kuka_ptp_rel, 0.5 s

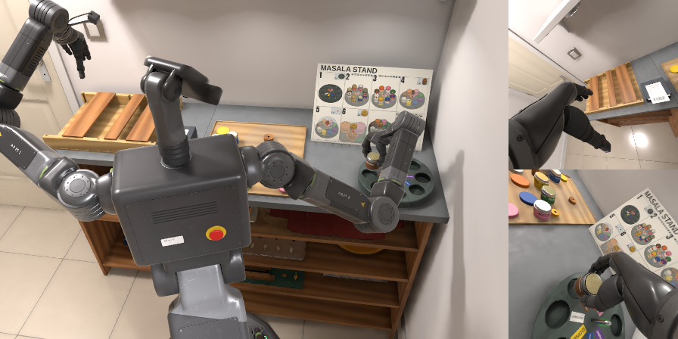R joints -21 51 58 89 77 -89 -45, 265 -631 105, 0 0 -100, 97 24 0, 44, tips 15 16 125, 24 75 126, 6 75 125, -10 43 56, -22 42 51. L joints 111 45 -65 90 79 -102 41, 493 242 466, 0 0 -100, -100 2 0, 96, tips 15 12 123, 21 -106 124, 4 -106 125, -13 -107 122, -28 -104 102. Torso joints 342. Base. Camera -759 -54 1053, 74 -12 -66, -20 -98 -5

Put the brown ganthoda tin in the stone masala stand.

R: PTP_REL {A1 0.33, A2 -2.03, A3 -2.31, A4 -0.51, A5 -1.18, A6 2.51, A7 -1.54}
R: GRIP(28.6)
R: SET_thumb({thumb_x -0.9, thumb_y -0.7, thumb_z 0.5})
R: SET_index({index_x 0.0, index_y 1.3, index_z 0.1})
R: SET_middle({middle_x 0.0, middle_y 1.2, middle_z 0.7})
L: PTP_REL {A1 0.02, A2 -0.05, A3 -0.01, A4 0.00, A5 -0.01, A6 -0.02, A7 0.04}
